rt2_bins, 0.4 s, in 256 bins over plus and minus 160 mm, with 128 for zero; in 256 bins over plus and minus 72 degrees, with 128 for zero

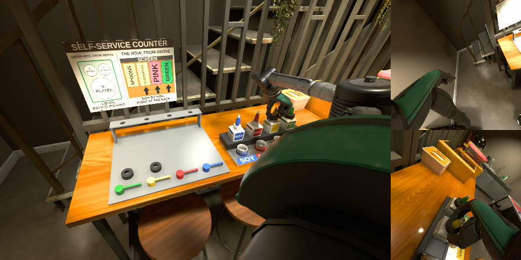R 280 -794 118, -1 -2 -100, -48 -88 2, 38, tips 15 19 124, 24 73 126, 6 71 126, -9 40 60, -21 40 54. L 328 375 537, 0 0 -100, -100 0 0, 96, tips 15 12 123, 21 -106 124, 4 -106 125, -13 -107 122, -28 -104 102. Base. Head -45 36. Camera 69 -62 524, 57 -57 -59, -71 -71 1

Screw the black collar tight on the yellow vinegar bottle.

0 129 129 128 129 128 209 123 128 124 128 127 131 128 128 133 128 128 128 130 128 127 131 128 128 128 128 128 128 0 128 128 128 128 128 128 128 128 128 128 128 128 128 128 128 128 128 128 128 128
